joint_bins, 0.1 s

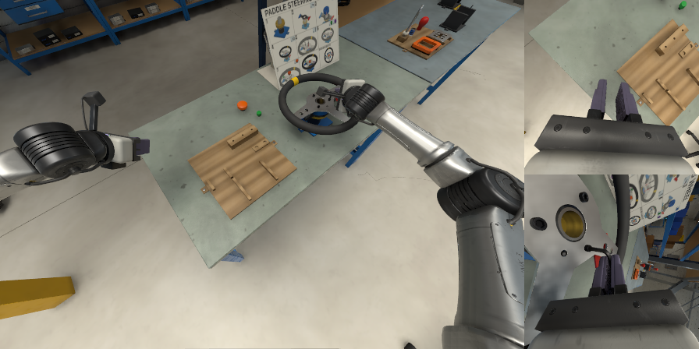R joints 76 40 -77 76 -148 45 -36, 775 -285 140, 88 0 -48, 48 2 87, 4. L joints 100 74 -97 126 -115 60 46, 508 329 183, 63 -14 -76, -21 -98 0, 19. Torso joints 296. Base. Head 0 63. Camera 223 0 567, 45 0 -89, 0 -100 0

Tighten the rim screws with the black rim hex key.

128 125 129 129 120 143 139 0 128 128 128 128 128 128 128 50 128 128 128 128 128 128
